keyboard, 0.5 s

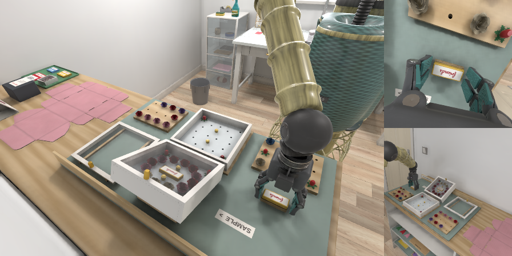R 209 486 290, 0 100 0, 84 0 -54, 77. Base. Camera 528, -2 64 77, 100 4 0

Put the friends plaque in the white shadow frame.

> x14
